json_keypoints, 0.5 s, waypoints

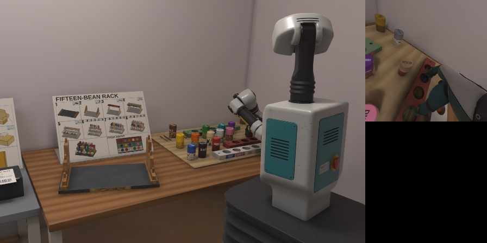R 556 -560 72, 11 -2 -99, -20 -98 0, 91, tips 15 -6 124, 24 100 126, 6 100 125, -10 40 66, -21 39 60. Base. Camera -457 871 612, 71 -65 -28, -66 -75 4
{"arm": {"points": [543.6, -557.2, 191.6, 567.4, -505.7, 72.3, 545.1, -614.1, 72.4], "thumb": [14.9, -5.9, 124.4], "index": [23.9, 99.6, 125.6], "middle": [6.4, 99.8, 125.3], "ring": [-9.8, 40.4, 65.8], "little": [-21.5, 39.4, 59.5]}, "base": [0.0, 0.0, 0.000]}

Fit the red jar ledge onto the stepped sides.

{"arm": {"points": [544.1, -556.1, 150.0, 566.6, -509.6, 30.6, 546.5, -607.9, 30.7], "thumb": [14.9, -0.9, 124.4], "index": [23.8, 94.4, 125.7], "middle": [6.4, 93.8, 125.2], "ring": [-9.8, 40.2, 64.9], "little": [-21.3, 39.2, 59.0]}}
